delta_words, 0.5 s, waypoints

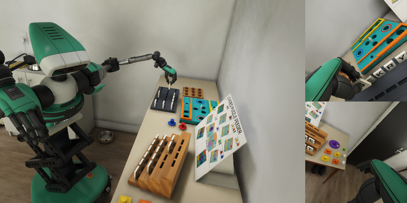R -327 389 492, 0 100 0, 86 0 -51, 96, tips 15 -12 123, 21 106 124, 4 106 125, -13 107 122, -28 104 102. L 172 606 1392, 9 99 9, -98 7 20, 3, tips 14 -36 124, 24 -54 126, 6 -55 125, -10 -42 56, -22 -42 51. Base. Camera 755, 3 48 87, 100 -7 0

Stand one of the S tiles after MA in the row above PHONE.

R right 0 L left 20 up 24 near 202 cw 3 close 3t501486496i498508497m499506497r500500500l501500500 B500500500
